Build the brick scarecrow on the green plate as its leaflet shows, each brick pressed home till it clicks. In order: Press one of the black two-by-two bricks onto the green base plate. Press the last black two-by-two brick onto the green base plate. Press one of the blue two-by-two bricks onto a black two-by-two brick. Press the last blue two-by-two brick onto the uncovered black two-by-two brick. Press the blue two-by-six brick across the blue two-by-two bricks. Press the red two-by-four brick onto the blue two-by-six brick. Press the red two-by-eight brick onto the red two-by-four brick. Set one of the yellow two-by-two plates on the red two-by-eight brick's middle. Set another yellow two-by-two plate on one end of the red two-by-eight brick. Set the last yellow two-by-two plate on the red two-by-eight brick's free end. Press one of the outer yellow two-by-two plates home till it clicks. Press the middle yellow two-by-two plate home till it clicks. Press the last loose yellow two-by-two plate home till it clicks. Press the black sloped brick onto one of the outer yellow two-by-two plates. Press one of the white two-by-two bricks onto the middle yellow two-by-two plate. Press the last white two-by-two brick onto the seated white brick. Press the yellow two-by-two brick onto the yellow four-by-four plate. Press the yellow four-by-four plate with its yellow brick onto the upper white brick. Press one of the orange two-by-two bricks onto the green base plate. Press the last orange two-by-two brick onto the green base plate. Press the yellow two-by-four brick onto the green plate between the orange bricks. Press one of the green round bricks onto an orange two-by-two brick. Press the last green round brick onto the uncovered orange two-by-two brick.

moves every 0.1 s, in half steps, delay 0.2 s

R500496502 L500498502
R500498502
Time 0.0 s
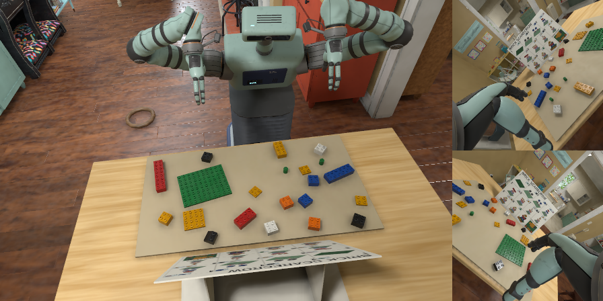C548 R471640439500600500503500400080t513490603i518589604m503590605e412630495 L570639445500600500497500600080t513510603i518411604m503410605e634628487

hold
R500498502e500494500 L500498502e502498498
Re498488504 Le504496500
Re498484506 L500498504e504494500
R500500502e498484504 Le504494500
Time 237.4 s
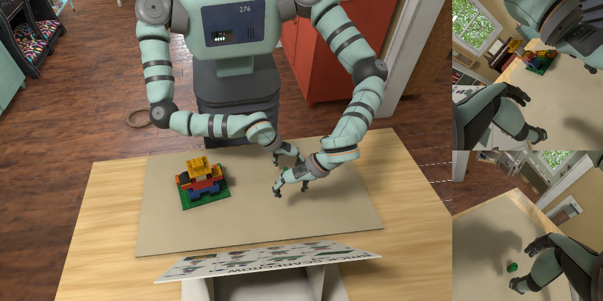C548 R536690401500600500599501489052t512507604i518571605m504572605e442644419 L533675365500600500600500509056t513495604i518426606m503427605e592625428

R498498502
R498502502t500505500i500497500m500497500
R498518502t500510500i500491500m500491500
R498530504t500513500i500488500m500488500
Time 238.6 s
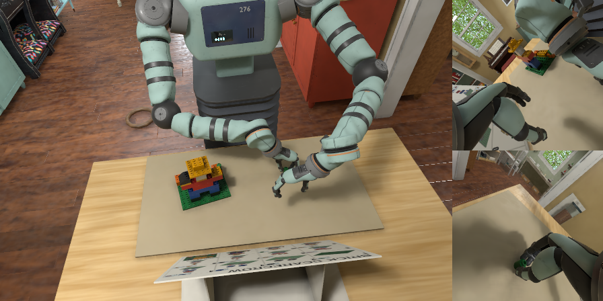C548 R536696401499600500599501489012t512526605i518551606m504551605e443647422 L533675365500600500600500509056t513495604i518426606m503427605e592626428

R494474503t501512496m500497498
R481460508t502513496i499489496m500496499
R450470515
R423486524i500488496
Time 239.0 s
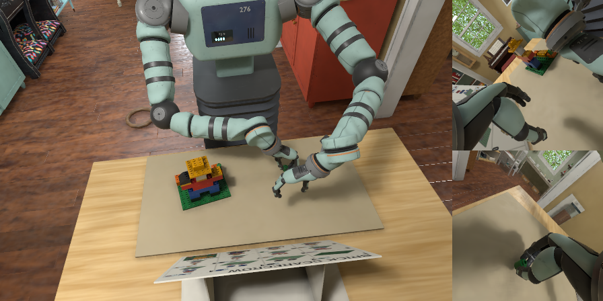C548 R535693401500600500599500489008t512527604i517550605m504547604e442646421 L534675365500600500600500509056t513495604i518426606m503427605e592626428

R407494529
R400496530500498500500
R401494528
R403492528502498500500
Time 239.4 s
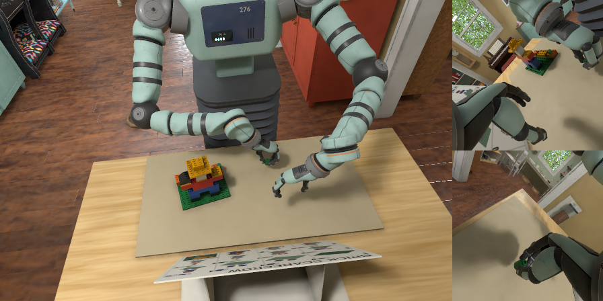C548 R518690406500600499599500489007t512527604i519549606m504545604e426646422 L533675365500600500600500509056t513495604i518426606m503427605e592626428

R403488528502496500500
R403486526e410472535
R401486522e414464540
R402486514500498502500e416452538
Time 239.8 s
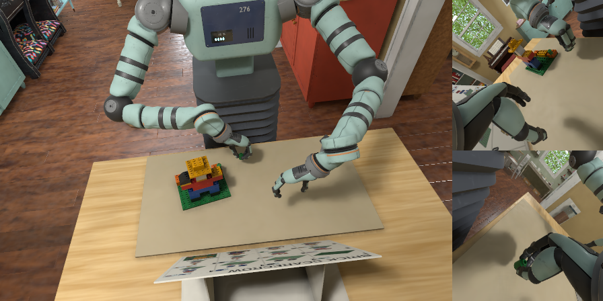C548 R499688411501600499600499490007t512527604i519549606m504545604e405643429 L533675365500600500600500509056t513495604i518426606m503427605e592626428

R401486504e420442534
R402486490502498500500e429436529
R406488472
R412492455t504511497
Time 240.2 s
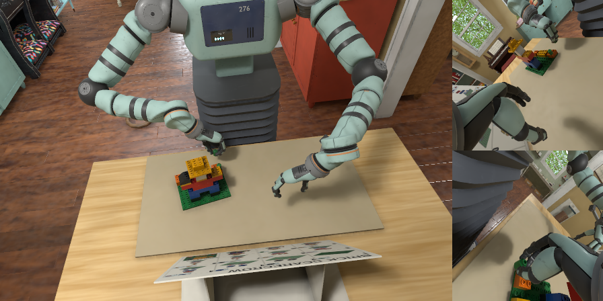C548 R475685414500600499600500492007t512527604i519549606m504545604e386633438 L533675365500600500600500509056t513495604i518426606m503427605e592625428

R421494442500502502500
R430494435
R436496433500502500500
R446502442500502500500
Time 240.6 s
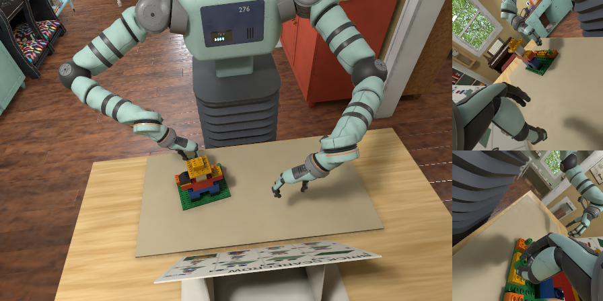C548 R458684405500600500600500492007t512527604i519549606m504545604e375620442 L533675365500600500600500509056t513495604i518426606m503427605e592626428

R469516467t503510497i498490497
R489524489
R498514500
hold
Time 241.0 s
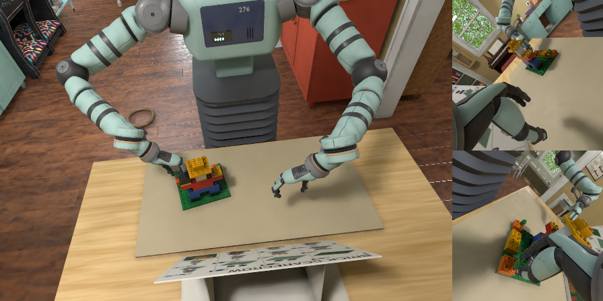C548 R447686393501600500600499491007t513527604i519549606m504545604e375618441 L533675365500600500600500509056t513495604i518426606m503427605e592626428

R502498502t502509497m500501500
Rt502508498i499490497
Ri499491497
Ri499490496
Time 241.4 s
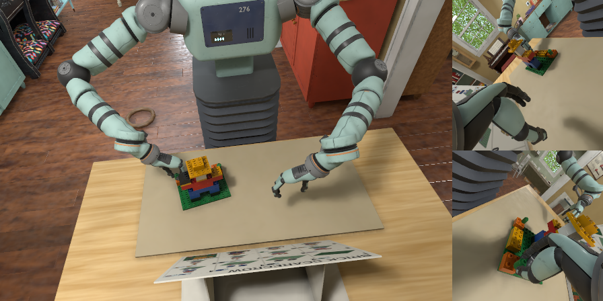C548 R446688392500600500600500491007t513527604i518550606m504545604e375619441 L533675365500600500600500509056t513495604i518426606m503427605e592626428

hold
hold
Rt502510497i500491497
Rt502511497m500499500
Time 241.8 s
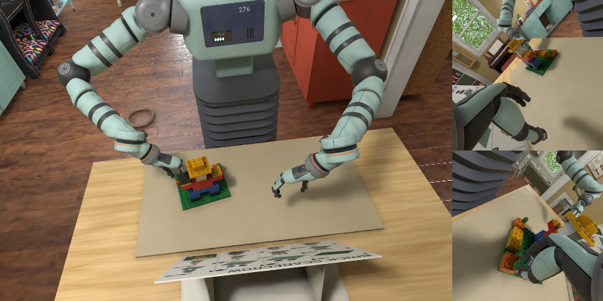C548 R446688392500600500600500491008t513526604i517549606m504545604e375619441 L533675365500600500600500509056t513495604i518426606m503427605e592626428

R502496502i500490497
R504496502
Rt501510497
Rt501509497i499490496
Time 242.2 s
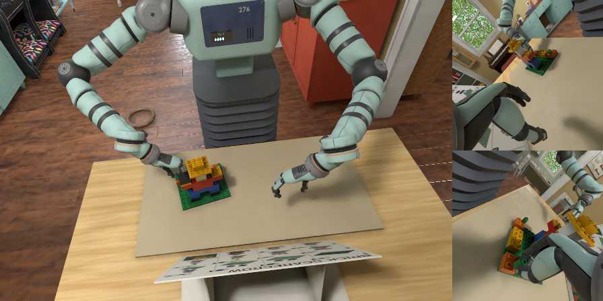C548 R446688392500600500600500491008t513527604i518549606m504545604e375619441 L533675365500600500600500509056t513495604i518426606m503427605e592626428

Rt501508498i499491497m500501500
Rt502507498i499492497
R500500502500500498500
R498502500501500494500
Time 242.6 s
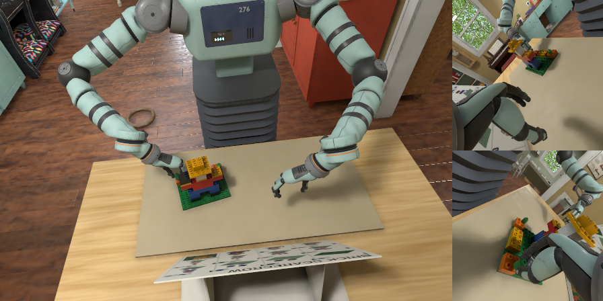C548 R447688392500600500600500491008t513526604i518549606m504545604e375619441 L533675365500600500600500509056t513495604i518426606m503427605e592626428

R498502500501500494500t502509497i499491497
R500502502t502510497m500499500
R500502500i499490496
Rt502511497i499489496
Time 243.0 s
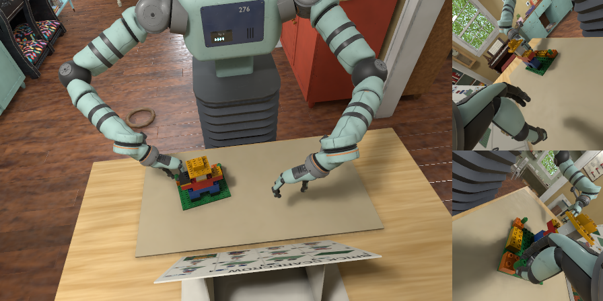C548 R446689392504600500600497491008t513526604i518549606m504546604e375620442 L533675365500600500600500509056t513495604i518426606m503427605e592626428

R502498502
R504498504
R502498504
R498498504
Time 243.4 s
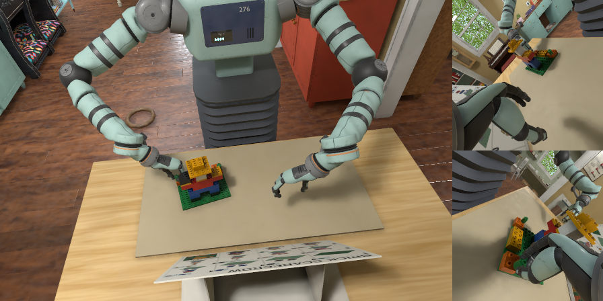C548 R446689392503600500600497491008t513527604i518549606m504545604e376621442 L533675365500600500600500509056t513495604i518426606m503427605e592626428

hold
R498498500t502509497i499490496
hold
R502500502t502508498
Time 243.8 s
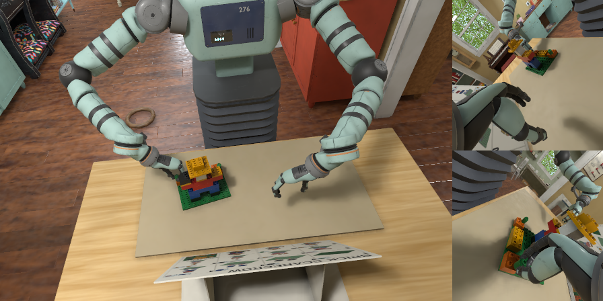C548 R446689392503600500600497491007t513527604i519549606m504545604e376621442 L533675365500600500600500509056t513495604i518426606m503427605e592626428

R502504502t502509498
R502506502t503511497i498489496
R502508502
R500506502
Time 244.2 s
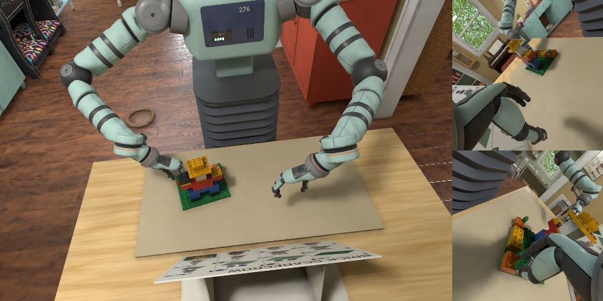C548 R446690392503600500599497491008t513527604i519549606m504545604e376621442 L533675365500600500600500509056t513495604i518426606m503427605e592626428

R500506502
hold
hold
Rt503510497i500490497
R502500502t501505499i500495499
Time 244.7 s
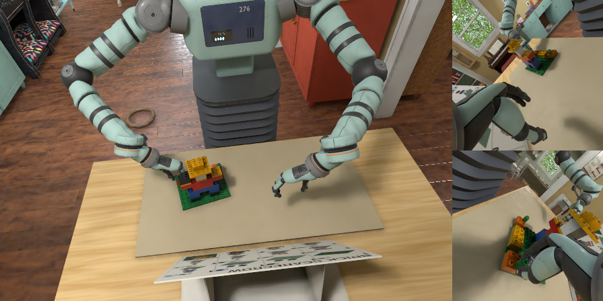C548 R446691392503600500599497491008t513527604i517549606m504545604e376622442 L533675365500600500600500509056t513495604i518426606m503427605e592626428

R502496502t500499500i499500500
R502494502i499501500m500501500
R500490504t500499500i500502500m500502500
R497470506t500498500i500502499m500503500
R493450511t500497500i500503499m500504500
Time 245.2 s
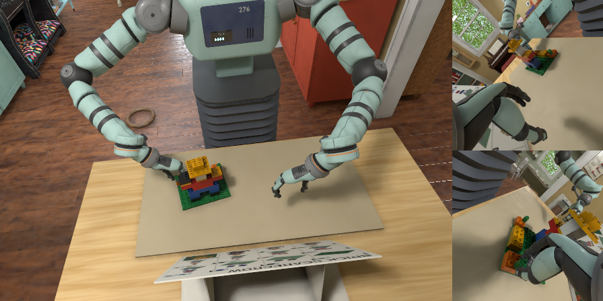C548 R446691392503600500600497491010t512525604i517550606m504545604e376621442 L533675365500600500600500509056t513495604i518426606m503427605e592626428

R473442531500500502500t500492500i500510499m500513501
R451442549t500487500i500515500m500513501
R440448558500500502500t500483500i500517500m500515501
R442454558500500504500i500513500m500516501
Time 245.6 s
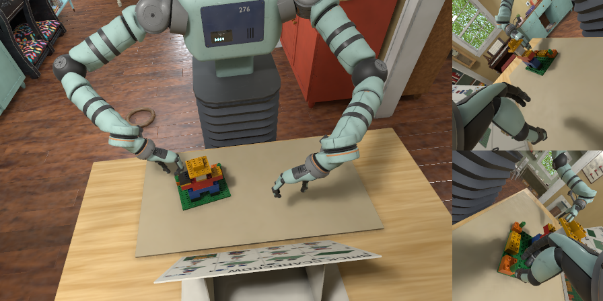C548 R443682395503600500600497490019t512521604i517555605m504552604e372614445 L533675365500600500600500509056t513495604i518426606m503427605e592626428

R455466548t500493500
R471478531
R484488517
hold
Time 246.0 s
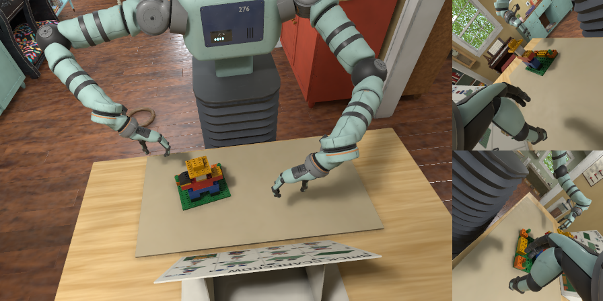C548 R431672407500600499600499490054t512505605i517573605m504571606e365596456 L533675365500600500600500509056t513495604i518426606m503427605e592626428

R500498502502500502500
R502498502
R502496502500500500500
hold
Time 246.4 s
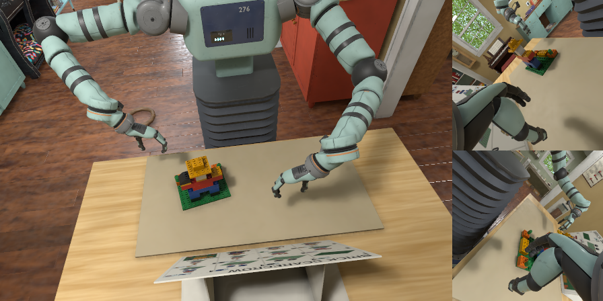C548 R429671409500600500600500490056t512505605i517573605m504573606e364593458 L533675365500600500600500509056t513495604i518426606m503427605e592626428

hold
hold
hold
hold
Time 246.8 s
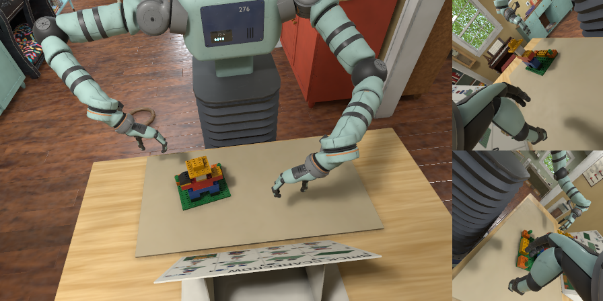C548 R429671409500600500600500490056t512505605i517574605m504573606e364593458 L533675365500600500600500509056t513495604i518426606m503427605e592626428

hold
hold
hold
hold
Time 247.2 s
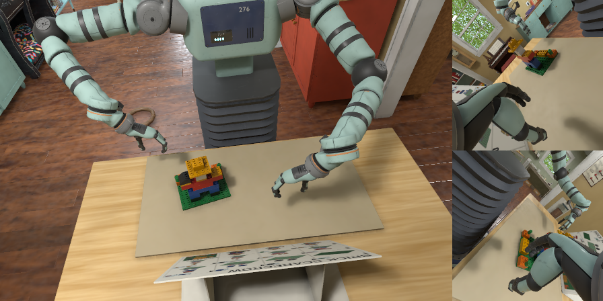C548 R429671409500600500600500490056t512505605i517574605m504573606e364593458 L533675365500600500600500509056t513495604i518426606m503427605e592626428

hold
hold
hold
hold
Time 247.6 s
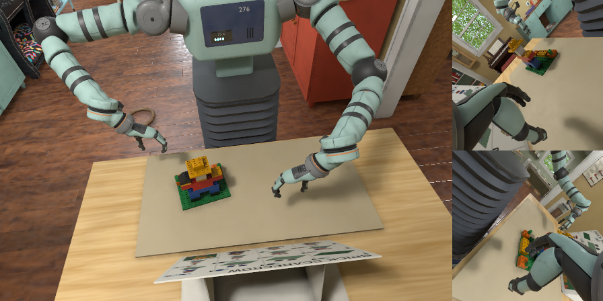C548 R429671409500600500600500490056t512505605i517574605m504573606e364593458 L533675365500600500600500509056t513495604i518426606m503427605e592626428

done
